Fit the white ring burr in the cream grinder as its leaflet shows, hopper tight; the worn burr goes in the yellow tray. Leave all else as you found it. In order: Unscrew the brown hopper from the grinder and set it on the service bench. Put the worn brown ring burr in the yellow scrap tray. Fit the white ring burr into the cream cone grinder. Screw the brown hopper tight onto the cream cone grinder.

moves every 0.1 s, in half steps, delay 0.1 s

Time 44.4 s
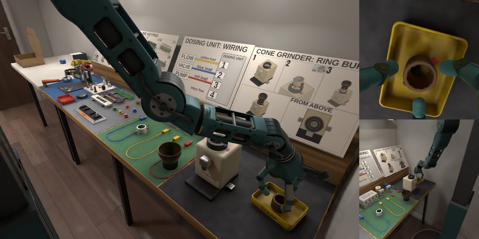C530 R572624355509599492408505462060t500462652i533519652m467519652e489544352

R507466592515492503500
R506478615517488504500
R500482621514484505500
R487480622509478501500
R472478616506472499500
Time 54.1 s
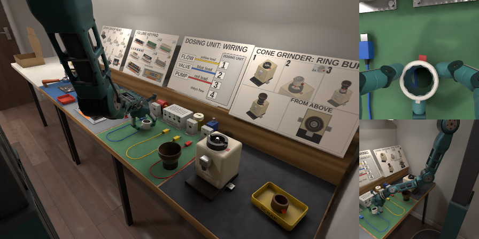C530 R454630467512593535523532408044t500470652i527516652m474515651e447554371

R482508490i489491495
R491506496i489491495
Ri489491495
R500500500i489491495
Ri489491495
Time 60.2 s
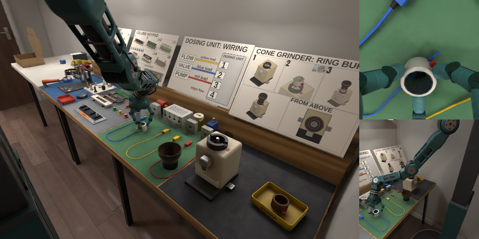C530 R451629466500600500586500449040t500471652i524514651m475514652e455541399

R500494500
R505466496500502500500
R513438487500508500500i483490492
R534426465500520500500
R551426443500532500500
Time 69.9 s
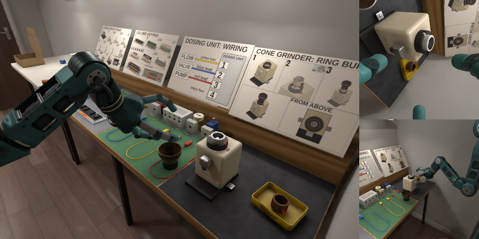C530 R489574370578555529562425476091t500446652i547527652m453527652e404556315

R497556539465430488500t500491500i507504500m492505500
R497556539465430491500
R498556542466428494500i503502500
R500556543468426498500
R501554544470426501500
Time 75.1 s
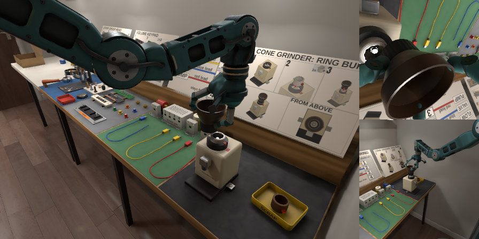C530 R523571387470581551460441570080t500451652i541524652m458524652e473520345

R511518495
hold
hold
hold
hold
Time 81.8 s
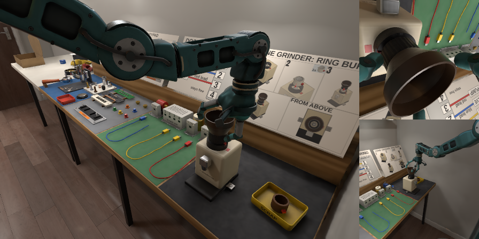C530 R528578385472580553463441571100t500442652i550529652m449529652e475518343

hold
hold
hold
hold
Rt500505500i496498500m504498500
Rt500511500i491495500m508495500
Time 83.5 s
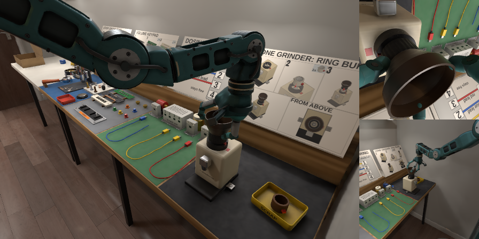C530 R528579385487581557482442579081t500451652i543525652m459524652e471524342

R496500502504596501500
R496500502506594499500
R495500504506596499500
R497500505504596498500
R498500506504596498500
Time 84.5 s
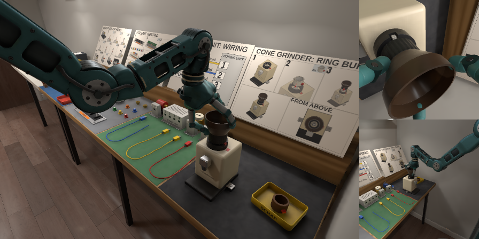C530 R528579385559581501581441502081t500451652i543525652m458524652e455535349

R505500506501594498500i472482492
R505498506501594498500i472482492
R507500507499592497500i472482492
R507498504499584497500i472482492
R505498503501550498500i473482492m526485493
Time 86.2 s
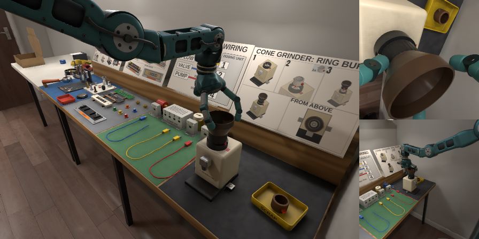C530 R528579385527581448538441428087t500449652i545526653m455526653e467514362

hold
Rm497502500
R499500497500490500500
R499500497500458500500m501499500
R495502497500428500500
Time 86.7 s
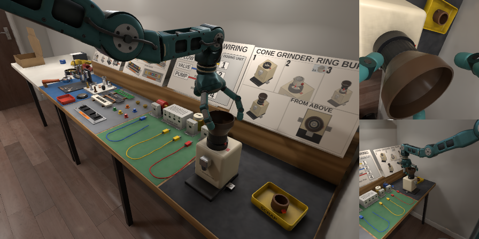C530 R528579385529581449540441429100t500442652i550529653m448530653e466515362

R493502496498408499500
R496500492498398499500
R497500493498394499500
R501502496498394499500
R503502495498394499500
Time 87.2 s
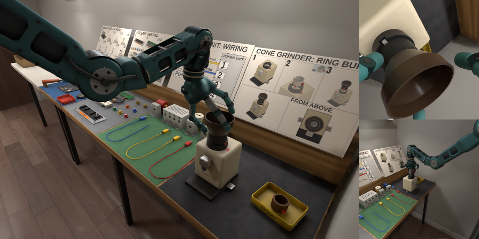C530 R528578385558580487578441482100t500442652i550529653m449529653e456533351

R502502497498392499500
R502502497498392499500
R502500497500392500500
R503500499499392502500
R504498501498392499500
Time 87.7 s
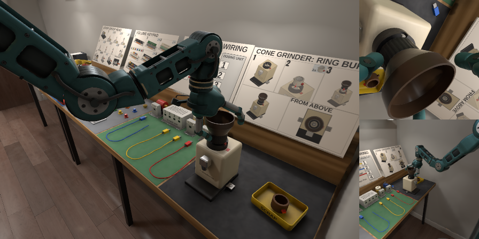C530 R528579385543580542558440555100t500442652i550529653m449529653e456537342

R504500501498392499500
R503500499497392501500
R503498499497398501500
R503498502498402499500
R502498501498424499500
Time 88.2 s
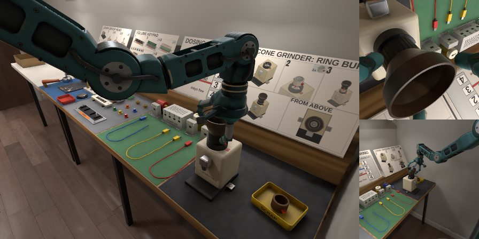C530 R528579385489581558485441579100t500442652i550529653m449529653e470524342

R500498500498460499500
hold
R498502499500500500500
hold
R500500500
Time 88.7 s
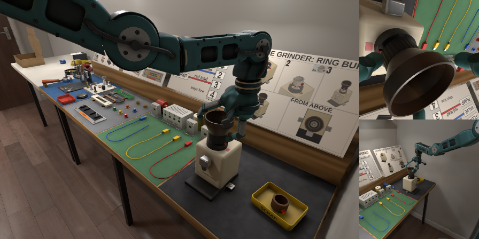C530 R528579385470581550458441569100t500442652i550529653m449529653e477514345

Rt500505500i496498500m504498500
Rt500510500i491495500m509495500
Rt500511500i490494500m510494500
Rt500511500i490494500m510494500
Rt500503500i494497499m504498499
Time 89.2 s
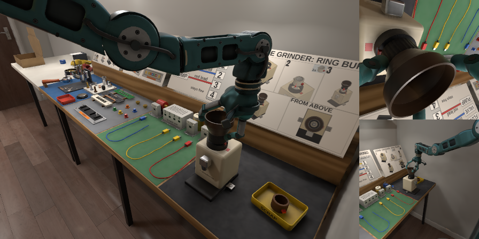C530 R528579385470581550459441570085t500450652i545526653m456525653e477514344

Rt500511498i483490497m514492497
Rt500520496i473484493m525486493
Rt500522495i471483492m526485492
R498500499500518500500
R498500499502554501500
R496498499503584499500
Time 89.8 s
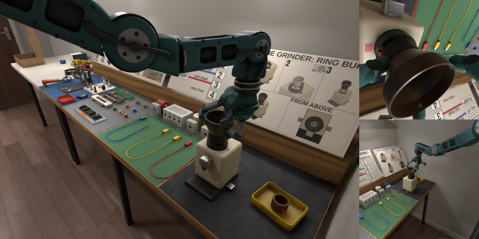C530 R528579385473581551462442572080t500452652i543525652m459524652e476516344

R496500499503596499500m525486493
R494500501503598499500
R494500501504598501500
R495500504504598501500
R497500505503600499500
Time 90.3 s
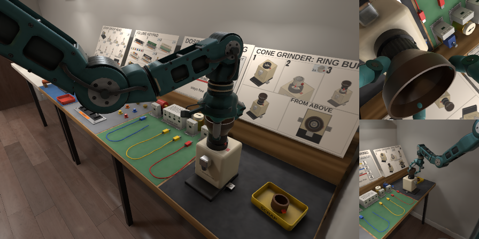C530 R528579385521581555528441576080t500452652i543525652m459524652e461534341

R497500505504600498500
R498500506504600498500
R500500507501598498500
R500500507501598498500
R502500508501598498500
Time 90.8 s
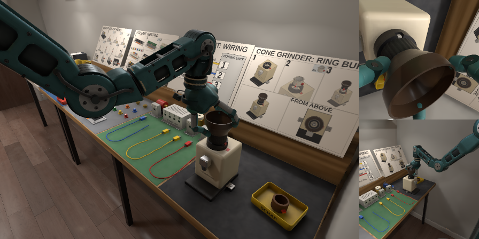C530 R528579385557581516577441523080t500452652i543525652m459524652e454537346

R503500507501600498500
R504498508501600498500
R505498506501600498500
R505498506501588498500
R504498505501562498500
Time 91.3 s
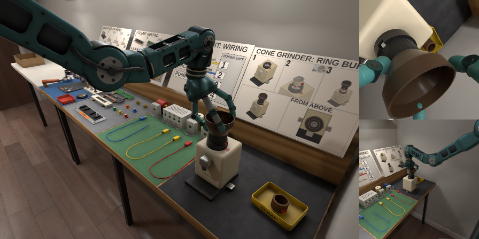C530 R528579384547581465566442453080t500452652i543525652m459524652e460526357

R505498503499538497500
R503498502499526497500
R503498502499522497500
R503498502499522497500
R503498502499518497500
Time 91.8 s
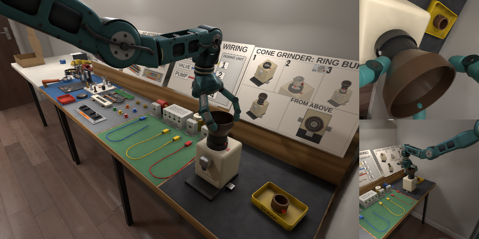C530 R528579384531581451545442432080t500452652i543525652m458524653e465517361

R503498502501514496500
Ri475484493m527484492
R500498500499508497500
hold
hold
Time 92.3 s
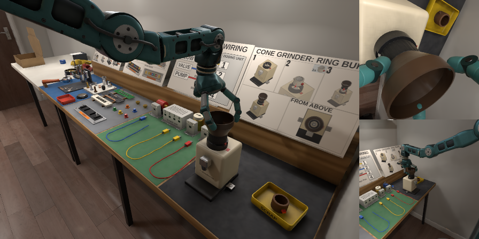C530 R528579385528581449541442430080t500452652i541524652m457525653e467514362

Rt500513498i485491497m517490496
R500498500499506497500t500502500i497498500m503498500
Rt500499500i501500500m499500500
R498498499499504497500t500499500i501501500m499500500
Rt500498500i502501500m499501500
R498498499498500499500t500498500i502501500m499501500
Rt500493500i507504500m494503499
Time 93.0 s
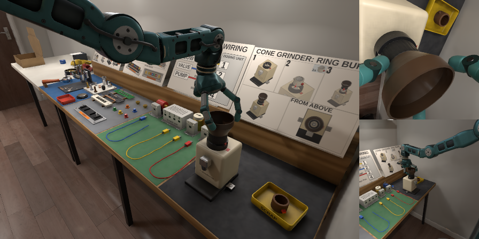C530 R528579385528581449540442429086t500449652i543525652m455526653e466515362

R499496502t500488500i511507500m490506499
R494478513t500485500i513508500m487507499
R486456524501502498500t500490500m492505499
R474444531501502496500i505503500m496502500
R463448530502500494500
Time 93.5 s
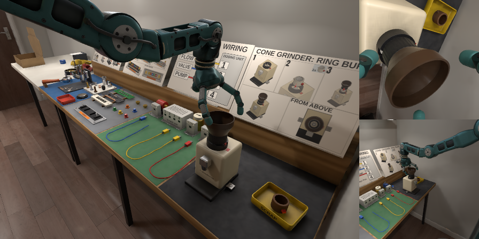C530 R527574387529581449539442429115t500434652i557533652m443533652e465515363

R448462523504498491500
R435478514506496485500
R421488509506492480500
R409490506508490474500
R399490506509490472500
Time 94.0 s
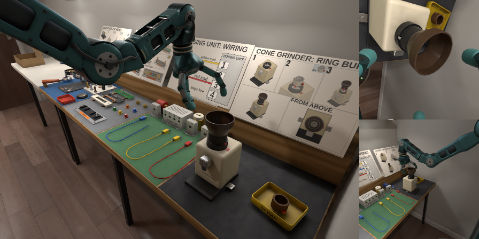C530 R512565393540580454535441427118t500433652i558534652m442534653e452529362

R393490507509488472500
R412490505509490477500
R453496502505496486500
hold
R503502502
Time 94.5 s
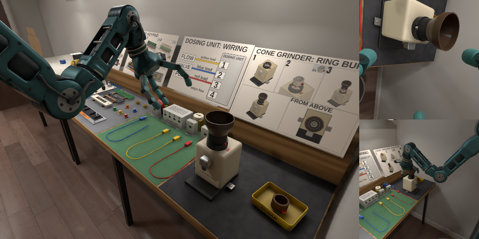C530 R490562395560572465528440425118t500433652i558534652m442534653e431544354

hold
hold
hold
hold
R497500501
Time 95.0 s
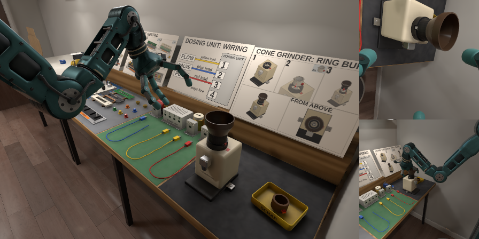C530 R491562395560572464528440425118t500433652i558534652m442534653e431544355

hold
hold
hold
hold
hold
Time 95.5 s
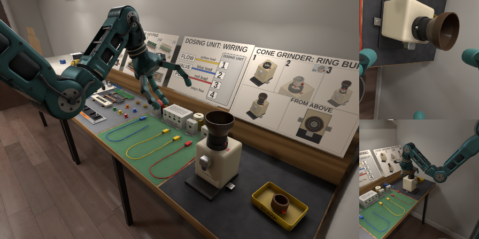C530 R490562395560572464528440425118t500433652i558534652m442534653e431544355

hold
hold
hold
hold
hold
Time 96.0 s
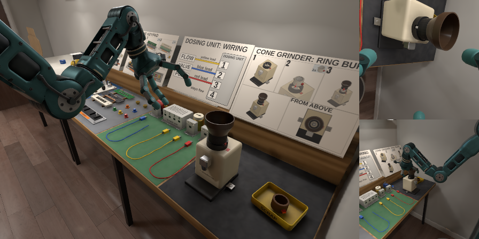C530 R490562395560572464528440425118t500433652i558534652m442534653e431544355

hold
hold
hold
hold
hold
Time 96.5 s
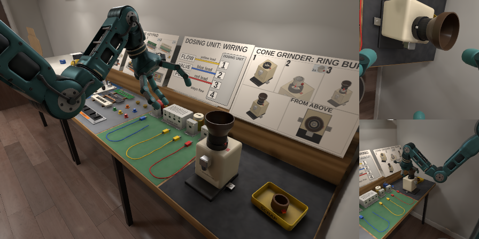C530 R490562395560572464528440425118t500433652i558534652m442534653e431544355

done
